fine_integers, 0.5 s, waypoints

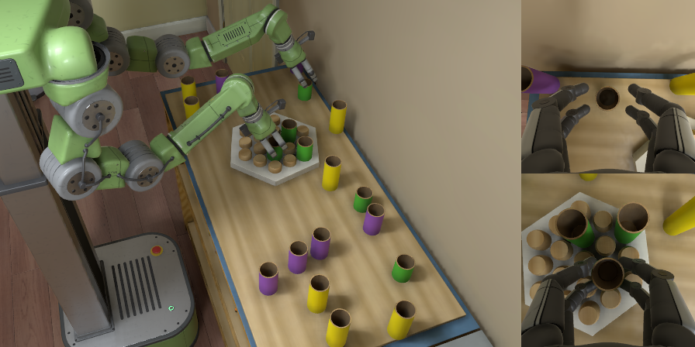R 538 -62 84, 42 4 -91, 12 -99 1, 30, tips 19 -23 147, 18 23 146, -18 22 146, -18 -23 146. L 734 190 104, 47 0 -88, 1 -100 0, 56, tips 19 36 147, 18 -36 147, -18 -36 146, -18 36 146. Base. Camera 146 -1099 1165, 22 64 -74, 95 -32 0
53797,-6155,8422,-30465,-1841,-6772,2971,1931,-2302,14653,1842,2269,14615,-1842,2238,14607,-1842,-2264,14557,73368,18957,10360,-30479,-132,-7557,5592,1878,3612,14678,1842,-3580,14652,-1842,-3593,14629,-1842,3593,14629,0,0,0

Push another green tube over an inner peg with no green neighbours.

53767,-6160,10247,-30485,-1835,-6724,5165,1902,-3521,14679,1842,3483,14636,-1842,3439,14621,-1842,-3568,14622,73383,18957,10340,-30482,-133,-7552,5671,1877,3577,14678,1842,-3678,14652,-1842,-3580,14628,-1842,3547,14626,16,-12,-2
